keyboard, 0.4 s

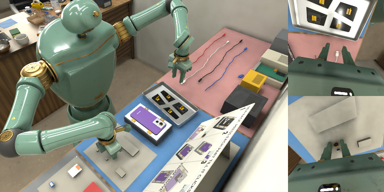R -145 774 392, 1 100 0, 64 -1 -77, 28. L 164 682 758, -1 100 0, -63 0 77, 40. Base. Camera 790, -1 73 68, 100 1 0

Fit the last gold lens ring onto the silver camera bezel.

R> a1 z3
